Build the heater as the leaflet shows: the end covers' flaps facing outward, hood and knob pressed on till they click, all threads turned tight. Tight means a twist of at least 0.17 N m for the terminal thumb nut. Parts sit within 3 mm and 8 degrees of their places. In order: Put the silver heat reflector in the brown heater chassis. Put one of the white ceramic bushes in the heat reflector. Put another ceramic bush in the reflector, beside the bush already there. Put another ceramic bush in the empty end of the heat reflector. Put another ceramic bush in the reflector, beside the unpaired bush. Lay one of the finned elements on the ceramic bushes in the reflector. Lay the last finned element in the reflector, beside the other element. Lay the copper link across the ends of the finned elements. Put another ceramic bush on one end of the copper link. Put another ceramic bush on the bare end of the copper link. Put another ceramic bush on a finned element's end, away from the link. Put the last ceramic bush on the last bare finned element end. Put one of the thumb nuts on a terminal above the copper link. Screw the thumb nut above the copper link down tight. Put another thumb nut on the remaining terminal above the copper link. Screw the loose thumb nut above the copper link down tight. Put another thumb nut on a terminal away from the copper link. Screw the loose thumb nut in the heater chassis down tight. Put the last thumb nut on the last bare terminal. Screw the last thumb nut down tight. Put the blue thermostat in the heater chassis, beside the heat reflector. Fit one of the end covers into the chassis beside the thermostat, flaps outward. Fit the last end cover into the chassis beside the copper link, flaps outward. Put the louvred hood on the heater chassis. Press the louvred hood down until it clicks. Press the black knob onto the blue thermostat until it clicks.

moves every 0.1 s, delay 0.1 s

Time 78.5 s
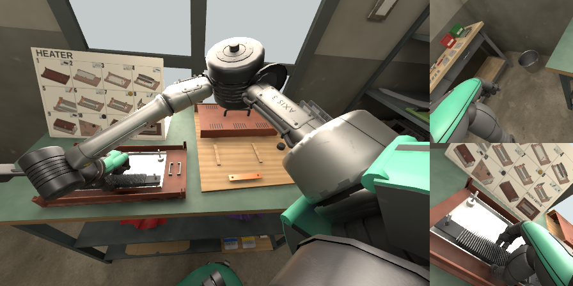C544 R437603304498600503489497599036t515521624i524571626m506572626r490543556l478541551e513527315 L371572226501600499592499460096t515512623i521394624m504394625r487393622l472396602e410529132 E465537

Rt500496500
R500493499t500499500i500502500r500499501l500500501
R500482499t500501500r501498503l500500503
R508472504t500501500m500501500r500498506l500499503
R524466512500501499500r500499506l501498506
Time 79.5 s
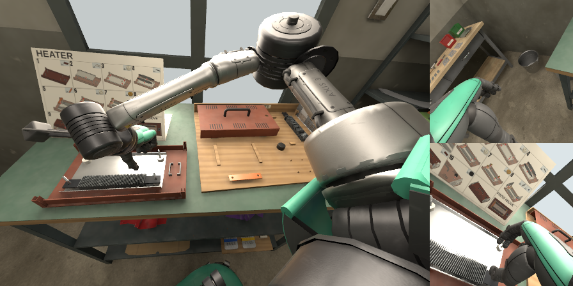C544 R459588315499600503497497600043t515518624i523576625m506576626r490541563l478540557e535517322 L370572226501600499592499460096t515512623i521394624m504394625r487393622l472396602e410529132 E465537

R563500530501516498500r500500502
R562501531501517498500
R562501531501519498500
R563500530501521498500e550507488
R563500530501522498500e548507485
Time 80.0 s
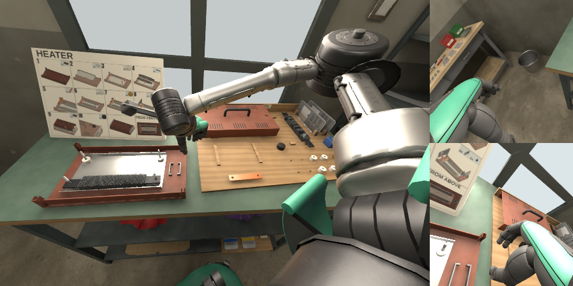C544 R491588331502600504525495597043t515518624i523576625m506576626r490540566l479539559e565520321 L370572226501600499592499460096t515512623i521394624m504394625r487393622l472396602e410529132 E465537

R563500531501522498500
R563501531501523497500
R563501532502523497500
R563501531502523497500
R563501531502523498500
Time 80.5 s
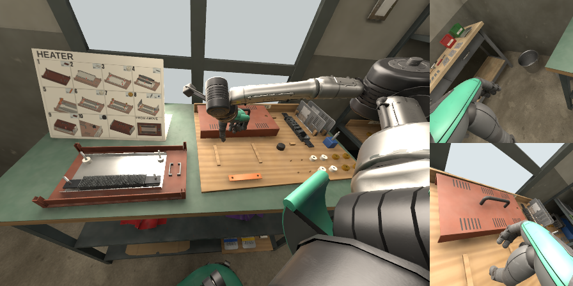C544 R523588347506600505561493579043t515518624i523576625m506576626r490540566l479539559e588527312 L370572226501600499592499460096t515512623i521394624m504394625r487393622l472396602e410529132 E465537

R563500531502523498500
R563500531501522498500
R563500531501521498500
R563501531501520498500
R563501531502518498500
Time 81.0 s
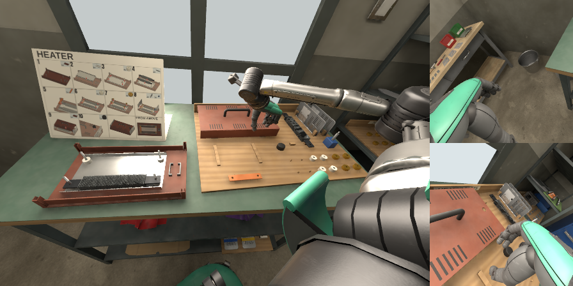C544 R556588363510599503586490550043t515518624i523576625m506576626r490540566l479539559e600534303 L370572226501600499592499460096t515512623i521394624m504394625r487393622l472396602e410529132 E465537

R563500532502516498500
R564500532501515498500
R564502531501513498500
R563505530501510498500
R557513527501507498500
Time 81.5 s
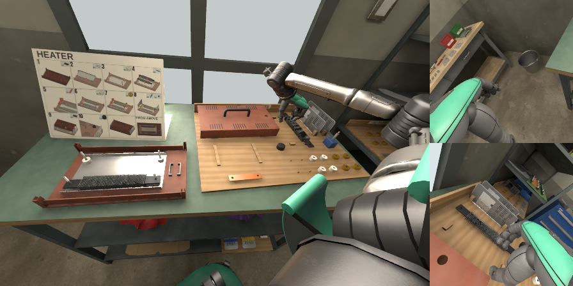C544 R588588379513599501596487523043t515518624i523576625m506576626r490540566l479539559e603536300 L370572226501600499592499460096t515512623i521394624m504394625r487393622l472396602e410529132 E465537

R546523523502505499500
R530523515
R514512507
hold
hold
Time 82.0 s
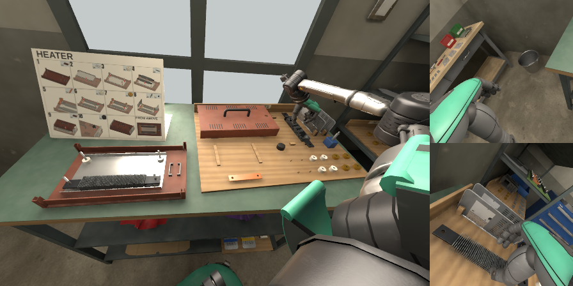C544 R608597389513599501598487516043t515518624i523576625m506576626r490540566l479539559e600536303 L370572226501600499592499460096t515512623i521394624m504394625r487393622l472396602e410529132 E465537

R501500500500500499500
hold
R500500500
R500503500
R499510499501500499500
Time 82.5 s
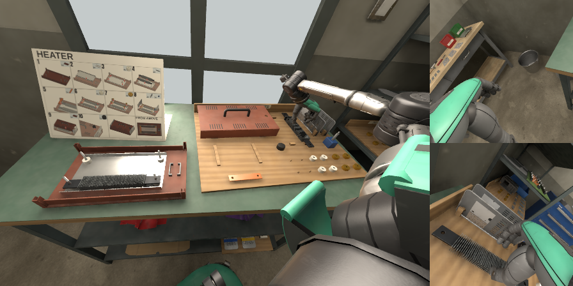C544 R608597389514599501598486516043t515518624i523576625m506576626r490540566l479539559e600536303 L370572226501600499592499460096t515512623i521394624m504394625r487393622l472396602e410529132 E465537

R499516499
R500518500
R500515500t500505500i500496500m500494499
R500510500
R500504500t500505500i500496500m500495500
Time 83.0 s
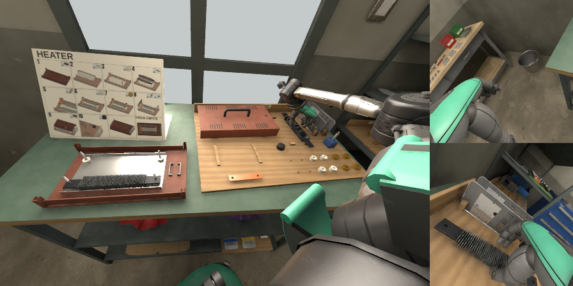C544 R608604389515599502598484516041t515518624i523575625m506575625r490540566l479539559e599536304 L370572226501600499592499460096t515512623i521394624m504394625r487393622l472396602e410529132 E465537

R500502500t500504500i500496500m500496500
Rt500499500i500496500m500501500
Ri500499500
Rt501508499i500498500m500496499r500500499l500500499
Rt502517497i499494499m500491498r500500497l500500498
Rt502523494i499490497m500489496l501500497
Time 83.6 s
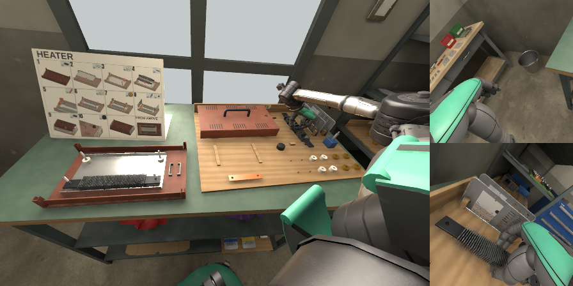C544 R608605389515599502598485516035t515521624i523571625m506572625r490540566l479539559e598536305 L370572226501600499592499460096t515512623i521394624m504394625r487393622l472396602e410529132 E465537

R500497500t502521494r500500497
R500491500t502522494i499489497m500488496r500500497l501501497
R500487500
R500488500r500500497l500500498
R494479497r500500497l500500498
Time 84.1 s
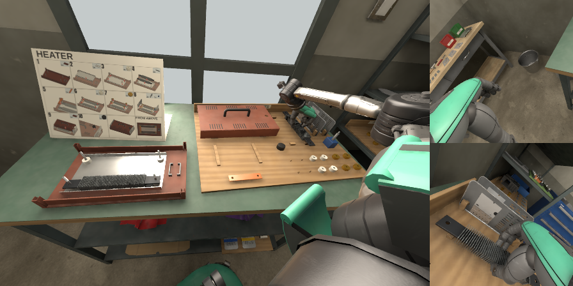C544 R608603389515599502598485516031t515523624i523569625m506569625r490540561l479540555e599536304 L370572226501600498592499460096t515512623i521394624m504394625r487393622l472396602e410529132 E465537

R484461494500499500500
R470452489500496500500i499490498m499489497r500501497l500501498
R455456484500493500500
R444466480500491500500
R438475478500489500500t501522494r499501499l500501499
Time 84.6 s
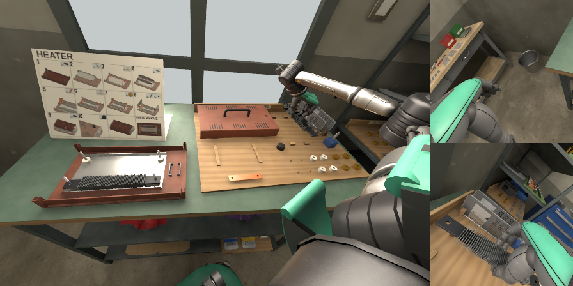C544 R597585385515599503597485521031t515523624i523569625m506569625r490541557l479540552e602535301 L370572226501600499592499460096t515512623i521394624m504394625r487393622l472396602e410529132 E465537

R435483477499487500500
R434487476499484500500
R434490476499482500500r500501499l500501499e490493511
R434493475499481500500e488491513
R433495475499480501500e484489515
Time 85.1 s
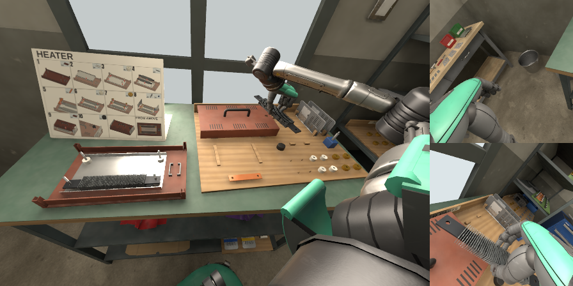C544 R564577373514599507588484544031t515523624i523569625m506569625r490542556l478542551e600534303 L370572226501600498592499460096t515512623i521394624m504394625r487393622l472396602e410529132 E465537

R433497475499479501500e482489517
R433498476499478501500e477488517
R433499476499477500500e474488519
R433499476500477500500e470487518
R434500475500477501500e467488518
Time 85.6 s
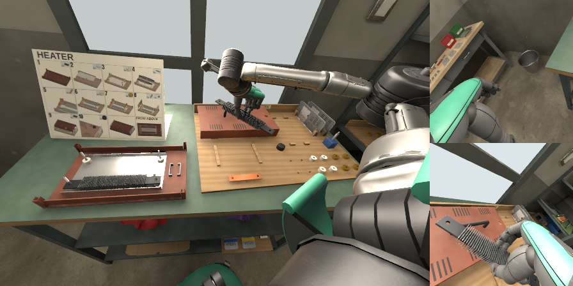C544 R529575361511599511565485574031t515523624i523569625m506569625r490542556l478542551e589528312 L370572226501600499592499460096t515512623i521394624m504394625r487393622l472396602e410529132 E465537

R434499475499477501500e464488517
R434500475499477501500e460489516
R433499476499478501500e457488514
R433499476499479501500
R434499475500480500500
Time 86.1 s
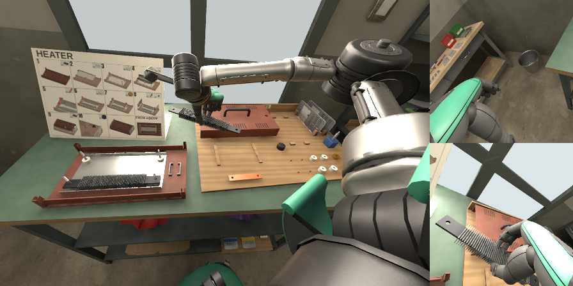C544 R495575348506599514531485594031t515523624i523569625m506569625r490542556l478542551e570521320 L370572226501600498592499460096t515512623i521394624m504394625r487393622l472396602e410529132 E465537

R434500475500482500500
R434501476500484501500
R434504476500485501500
R434509476500487501500
R435514477500490501500
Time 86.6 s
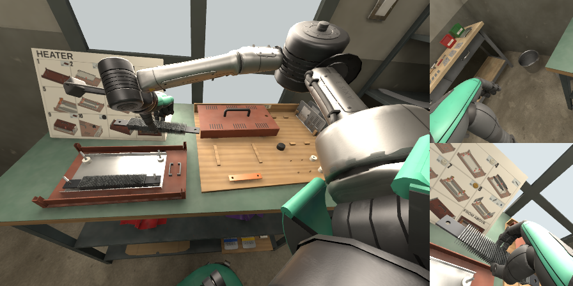C544 R464576337502599515503485599031t515523624i523569625m506569625r490542556l478542551e542519323 L370572226501600498592499460096t515512623i521394624m504394625r487393622l472396602e410529132 E465537

R444523480500493501500
R458534484500495501500
R474535490
R489525496
R498513499
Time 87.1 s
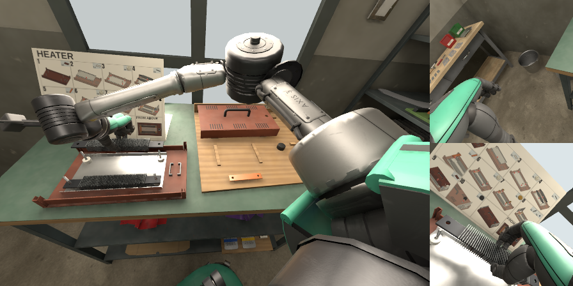C544 R436588327500599515489486598031t515523624i523569625m506569625r490542556l478542551e519525318 L371572226501600498592499460096t515512623i521394624m504394625r487393622l472396602e411529132 E465537

hold
hold
hold
R499499500
R499500501500499500500
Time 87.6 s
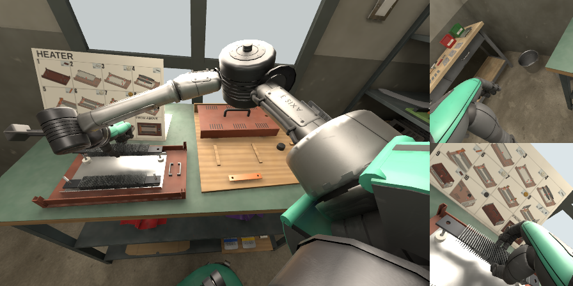C544 R435593326499599515489485598031t515523624i523569625m506569625r490542556l478542551e518527318 L370572226501600499592499460096t515512623i521394624m504394625r487393622l472396602e410529132 E465537

R500501501
R501502500
R501503499
R500502499
R500502499
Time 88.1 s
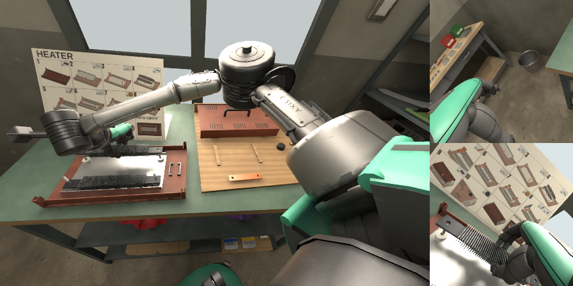C544 R434595326499599515488485598031t515523624i523569625m506569625r490542556l478542551e518528318 L370572226501600499592499460096t515512623i521394624m504394625r487393622l472396602e410529132 E465537

R500501501
R500501501
R500501500
R500502499
R500503499
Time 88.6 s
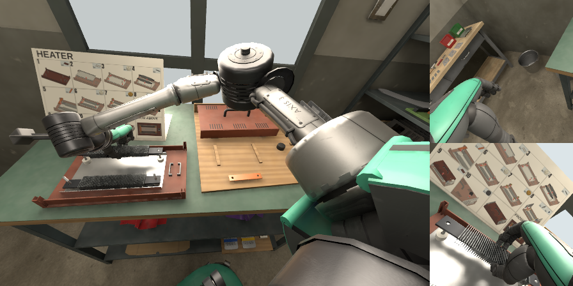C544 R434596326499599515488485598031t515523624i523569625m506569625r490542556l478542551e517528318 L370572226501600499592499460096t515512623i521394624m504394625r487393622l472396602e410529132 E465537

R500503500
hold
hold
hold
R501504499499500500500
R501510499
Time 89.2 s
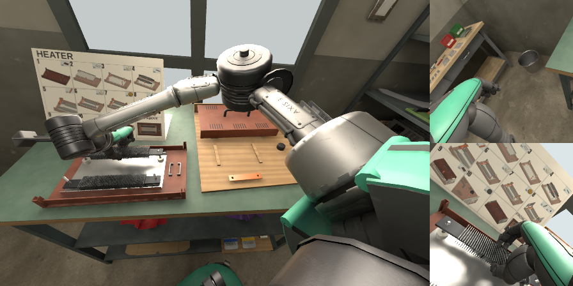C544 R434597326499599514488486598031t515523624i523569625m506569625r490542556l478542551e517529318 L370572226501600499592499460096t515512623i521394624m504394625r487393622l472396602e410529132 E465537

R501513500499500500500
R501513500499500500500t500517496i500493499m500491497
R501509500t500506499i500498500m500497499
R500504499t500499500i500501500m500501500
R500500499t500499500
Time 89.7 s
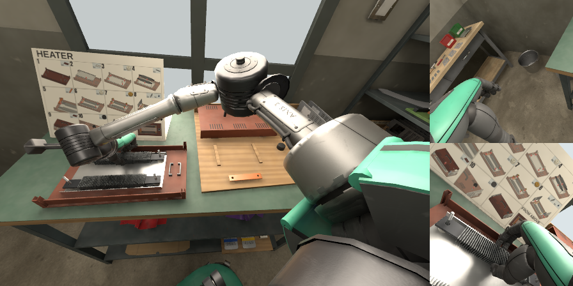C544 R435604326499599513488487598032t514523625i524570625m506569625r490542556l478542551e517532318 L370572226501600499592499460096t515512623i521394624m504394625r487393622l472396602e410529132 E465537

Rt500498500i500502500m500502500
Rt500498500i500502500m500502500
Rt500496500i500504500m500504500
Rt500497500m500503500
R500498500i500501500r500500503l500498503
R500488500t501500500r500499504l500499503
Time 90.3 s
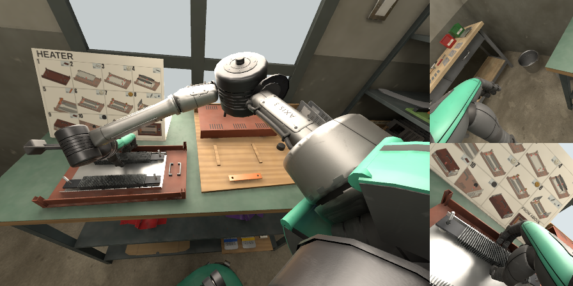C544 R435604326499599513488487598042t514518625i524575625m506575626r490542556l478542551e517532318 L370572226501600499592499460096t515512623i521394624m504394625r487393622l472396602e410529132 E465537

R503477500500501500500t501505500i500497500m500496500r500498510l501497508
R519469499500507500500t501507500i500495500m500494500
R537468496500515501500t500506500i500495500l501499505
R551476495499528502500t500506499m500497499r500500501e519484505
R559487494499540502500t500501500m500499500e511478500
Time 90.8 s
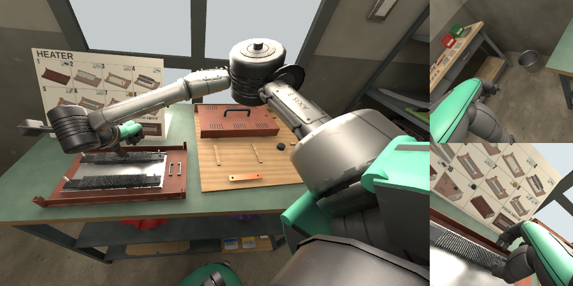C544 R445591325499599513503487599030t515524625i524570625m506569626r490540566l479539559e522527320 L370572226501600499592499460096t515512623i521394624m504394625r487393622l472396602e410529132 E465537

R558496494499548502500e503471495
R553498495499551502500e500466492
R548499495499552502500e499467489
R545499496499552502500r500500501
R544500496499552502500
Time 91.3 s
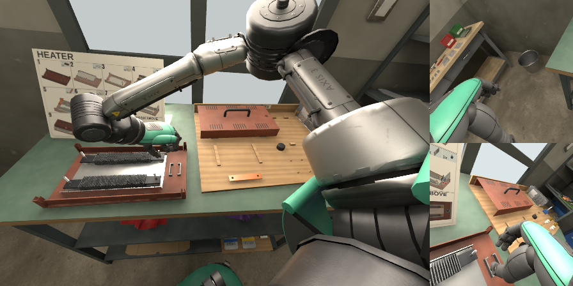C544 R471589323503599510572491569029t515525625i524569625m506569626r490540566l479539559e527512318 L370572226501600499592499460096t515512623i521394624m504394625r487393622l472396602e410529132 E465537

R544500497498552502500
R543500497499552502500
R543500497499552502500
R544500496499552502500e550507505
R546501496499552503500e558506500 Le500496501
